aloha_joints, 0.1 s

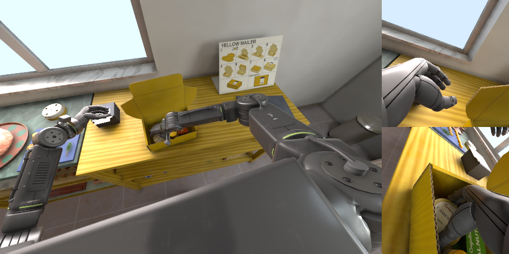R joints 61 23 -97 94 43 -41 30, 461 48 25, 0 0 -100, 55 84 0, 78, tips 12 -9 104, 17 83 106, 3 81 106, -11 78 102, -23 77 91. L joints 12 43 -9 100 75 -40 39, 566 234 187, 22 -85 -47, -97 -25 0, 22, tips 13 -22 105, 18 -57 105, 3 -57 105, -11 -57 102, -23 -59 92. Torso joints 798. Base. Head -17 58. Camera 119 -19 633, 50 -16 -85, -29 -96 0
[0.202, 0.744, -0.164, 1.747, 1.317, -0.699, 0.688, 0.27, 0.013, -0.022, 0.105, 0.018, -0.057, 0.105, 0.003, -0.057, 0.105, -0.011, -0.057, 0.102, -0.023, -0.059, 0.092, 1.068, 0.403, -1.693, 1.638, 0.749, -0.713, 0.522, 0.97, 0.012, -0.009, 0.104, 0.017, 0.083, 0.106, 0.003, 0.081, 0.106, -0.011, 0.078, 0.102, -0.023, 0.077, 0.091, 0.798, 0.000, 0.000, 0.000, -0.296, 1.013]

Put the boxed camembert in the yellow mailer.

[0.203, 0.744, -0.164, 1.746, 1.317, -0.700, 0.689, 0.28, 0.013, -0.022, 0.105, 0.018, -0.057, 0.105, 0.003, -0.057, 0.105, -0.011, -0.057, 0.103, -0.023, -0.059, 0.092, 1.065, 0.403, -1.695, 1.634, 0.748, -0.709, 0.521, 0.95, 0.012, -0.009, 0.104, 0.017, 0.083, 0.106, 0.003, 0.081, 0.106, -0.010, 0.077, 0.102, -0.023, 0.077, 0.091, 0.797, 0.000, 0.000, 0.000, -0.298, 1.011]
